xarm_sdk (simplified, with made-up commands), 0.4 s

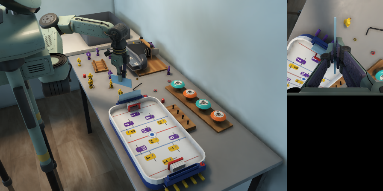R 546 79 930, 0 1 -100, 79 61 0, 3. Base. Camera 178 -955 1608, 35 73 -59, 90 -43 0
arm.set_servo_cartesian([545.8, 78.9, 929.6, 179.7, -0.3, 127.7])
arm.set_gripper_position(20)
base.move(0.0, 0.0, 0.0)

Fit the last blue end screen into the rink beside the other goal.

arm.set_servo_cartesian([550.1, -25.8, 932.6, 180.3, 0.0, 137.5])
arm.set_gripper_position(0)
base.move(0.0, -0.1, 0.0)
